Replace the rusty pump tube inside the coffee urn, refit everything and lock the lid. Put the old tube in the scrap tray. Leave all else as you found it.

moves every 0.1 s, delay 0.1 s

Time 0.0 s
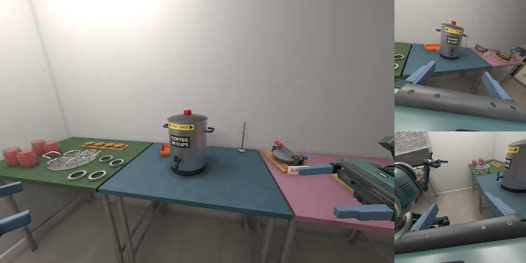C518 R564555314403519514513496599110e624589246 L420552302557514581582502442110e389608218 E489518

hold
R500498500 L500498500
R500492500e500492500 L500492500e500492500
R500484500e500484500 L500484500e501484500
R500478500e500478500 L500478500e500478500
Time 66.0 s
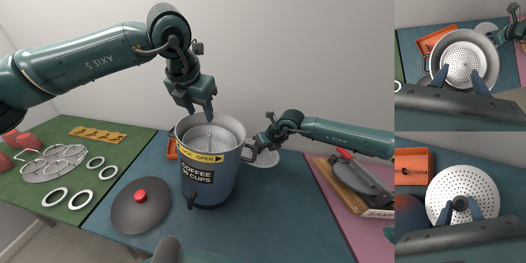C536 R566604361490591540597500526036e622548283 L498551334525590536582501442057e413524291 E490536

R499447500 L447501484499493500505
R499448500 L447502484499493501500
R499448500 L448505485498494501504
R495448498500499500500 L449511485498494501500
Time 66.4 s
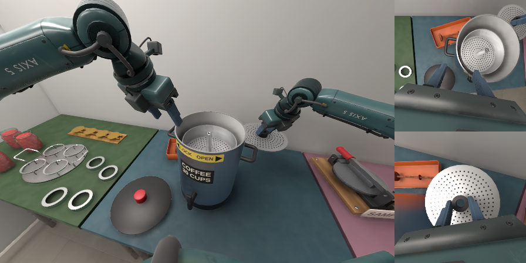C536 R566581361490591540597499526036e621542285 L476551327521590538587501451066e395527281 E490536

R489449496500498500500 L451518485499494500503
R480453493500496500500 L456528487499494500500
R473458490500495500500e488483514 L462537489499495501500
R464467486500493500500e486483515 L472545491499497501500
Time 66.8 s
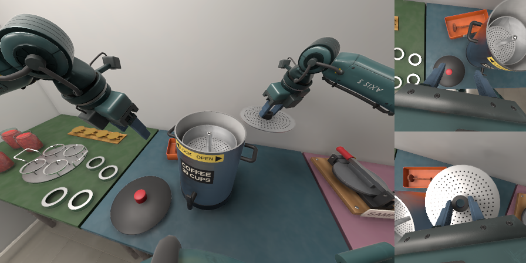C536 R562563359489591539596499529036e619538289 L458558322518590539591500458069e383533271 E490536

R458476483500492500500 L481549494500498500500
R453485481500490500500 L489552497
R451492481500490501500 L495554498500499501500e495519492
R450497480500490501500 L499555499
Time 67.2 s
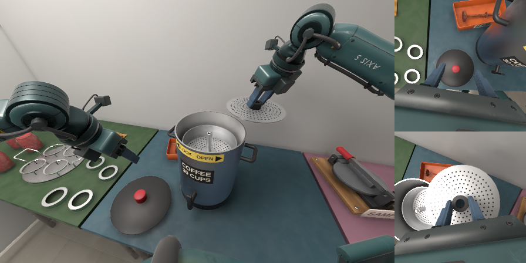C536 R542551351484591538591499542036e609531298 L449582320516591539592500461069e375545260 E490536

R450499480500490501500e477490518 L500554500
R450499480500490500500 L499552499
R452502480500490500500 L499549499
R460509483500491500500 L499539499
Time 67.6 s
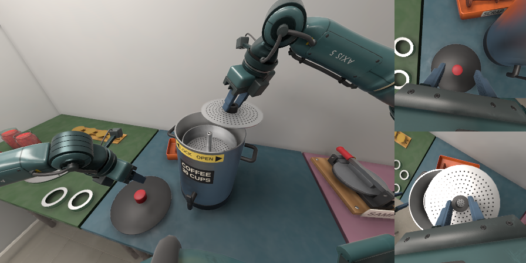C536 R521551343478591535584499554036e599528306 L448605320515591539592501462069e375554259 E490536

R470516488500494501500 L500526500
R483518493500497501500 L501513500
R494517498
R499511500500499500500
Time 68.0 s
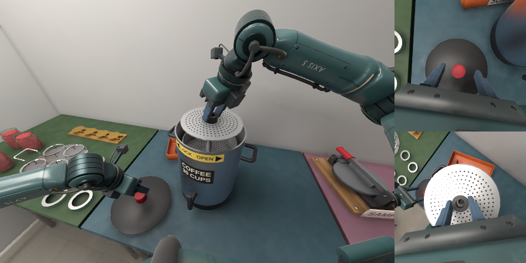C536 R510556338475591533580500561036e594529309 L449614320516591539592501462069e376557259 E490536

R500505500
hold
R501500500
hold
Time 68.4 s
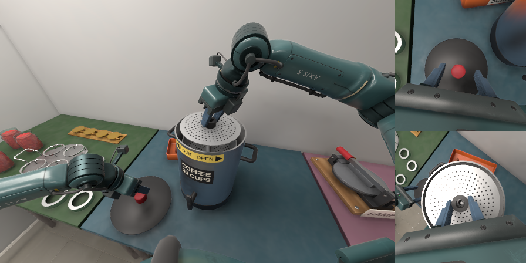C536 R510560338475591533579500561036e595531309 L449614320516591539592501462069e376557259 E490536

hold
hold
R500506499
R500512498
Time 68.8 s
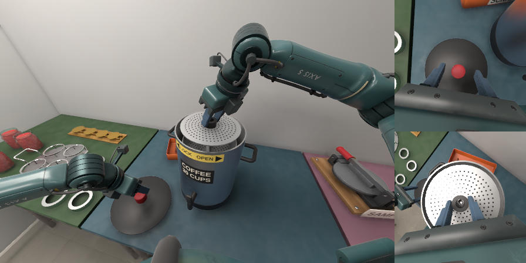C536 R510560338475591533579500561036e595531309 L449614320516591539592501462069e376557259 E490536

R501514499
R501513499
R500512499
R500512500
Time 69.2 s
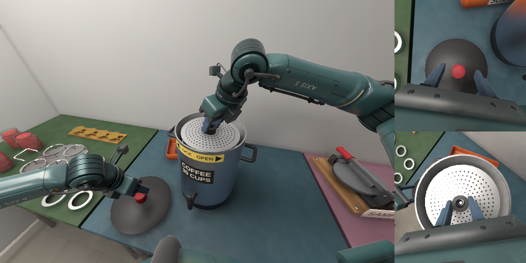C536 R510566337475591533579500561036e596533309 L449614320516591539592501462069e376557259 E490536

R500512500
R500512500
R500511500
R500511500
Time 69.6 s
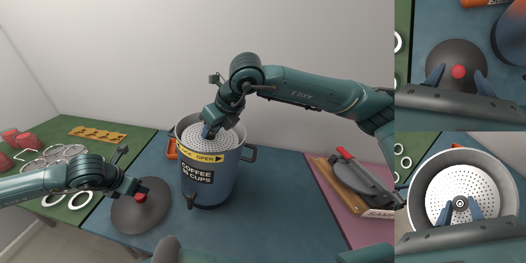C536 R510571338475591533579500561036e597536309 L449614320516591539592501462069e376557259 E490536

R500507500
hold
hold
R500501500 L499509500
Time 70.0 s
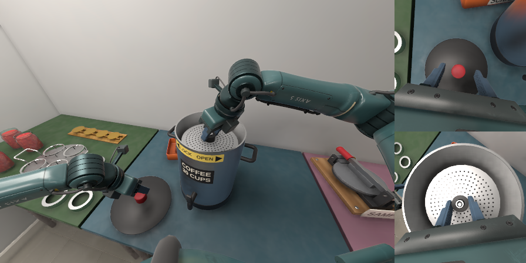C536 R510573338475591533579500561036e597537309 L449614320516591539592501462069e376557259 E490536

R500500500499500500526 L499518500
L499523500
R500498500 L500523500
R500496500 L500522499
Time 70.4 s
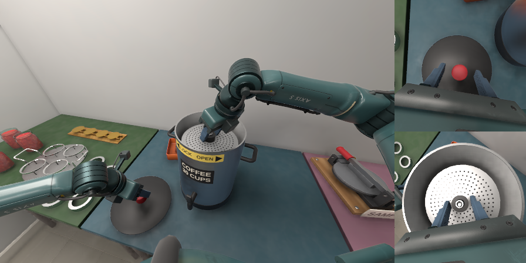C536 R510573338475591532579500561050e597537309 L448622320515591539592501462069e376560259 E490536

R500495500 L499518499
L499510500
hold
hold
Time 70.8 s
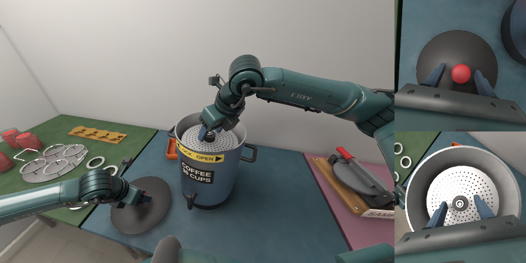C536 R510571338475591532579500561062e597536309 L448628320516591539592501462069e377564259 E490536

L500500500500500500460
L500500500500500500460
L500500500500500500460
L500500500500500500460
L500500500500500500460
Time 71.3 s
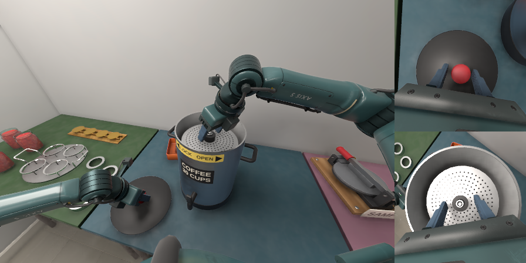C536 R510571338475591532579500561062e596537309 L448628320516591539592501462051e377564259 E490536

L500500500500500500460
L500500500500500500490
L500500500500500500490
L500500500500500500490
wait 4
R500490500e500492499 L500491500
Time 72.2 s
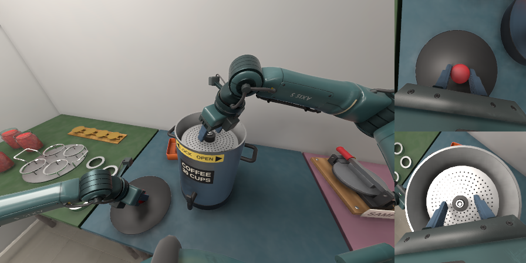C536 R510571338475591532579500561062e596537309 L448628320516591539592500462040e377564259 E490536

R500479500 L500480500
R501465499 L500465501e496482501
R505457498 L501454500
R520458497500502500500 L501448501
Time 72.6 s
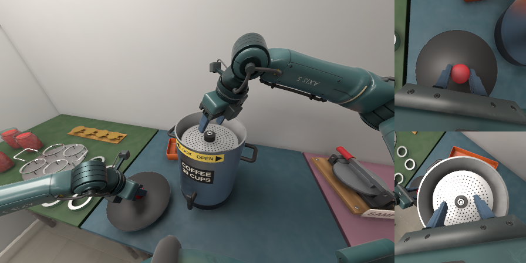C536 R511558337475591532579500561062e596530308 L448615319516591539592500462040e376557259 E490536

R535467496500503500500 L501446501
R547479494500504500500 L501445501
R553489493500504500500 L500445500e499476502
R555494493500505499500 L500446500e500475504
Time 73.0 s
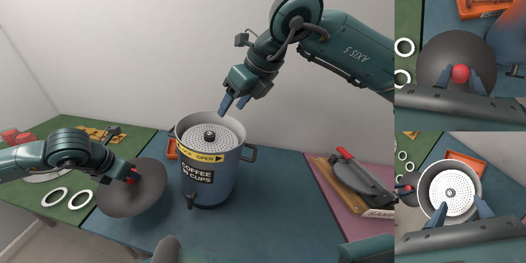C536 R529548335476591534582500557062e608529298 L448592319516591539592501461040e375548260 E490536

R556495493500505499500 L501446501e503476505
R555494492500505500500 L501446502e504477506
R555494492500505500500 L502446502500499500500e506477508
R553494493500504499500 L507447504500497500500e510475513
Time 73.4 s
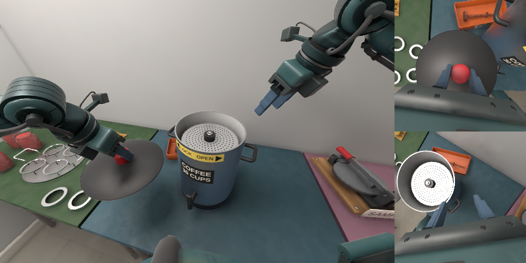C536 R552545332479591536586500551062e622534283 L449569320515591539592501462040e377538262 E490536

R550496494499504499500 L511449507500494500500
R539497495499503500500 L519454511500490500500
R527497496500502500500 L527460515501487500500
R514499498 L534472518501484500500
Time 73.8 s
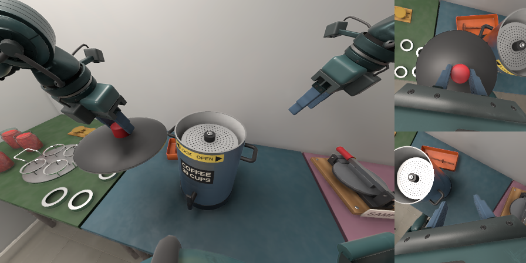C536 R569544330480591536588500547062e628537272 L456549324510591540597501475040e387526273 E490536

L536484520500482500500
L537494520500482500500
L537499520501482500500
L537501520501482500500
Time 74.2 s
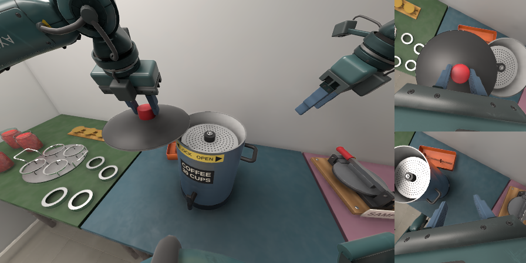C536 R571544330481591536588500547062e628538271 L472545332499591542600501501040e405518285 E490536

L537502520501482500500
L535502519501482500500
L533501516501483500500
L525500512501488500500
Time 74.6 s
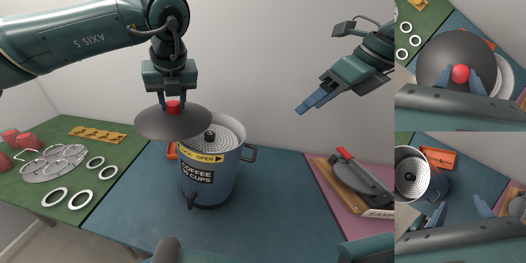C536 R571544330481591536588500547062e628538271 L487546340488591540596501528040e425514292 E490536

L516500508500493500500
L508500505500496499500
L504500502
hold
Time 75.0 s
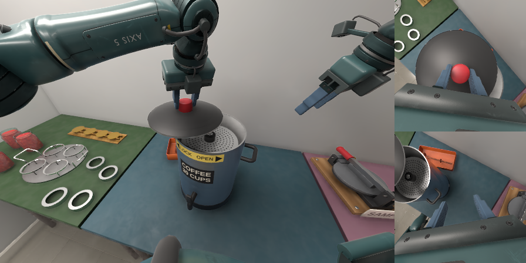C536 R571544330481591536588500547062e628538271 L492547342485591539594500535040e432514293 E490536

hold
hold
L508499498
L518500496
L527500493
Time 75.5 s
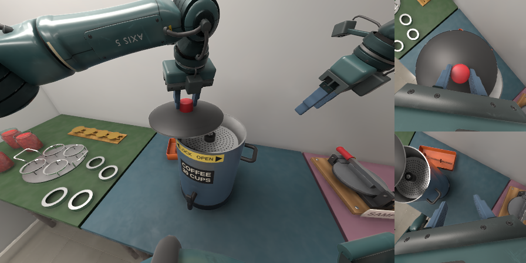C536 R571544330481591536588500547062e628538271 L494547342486591539594500535040e435514294 E490536

L531500492
L531501492
L528504493
L518509496
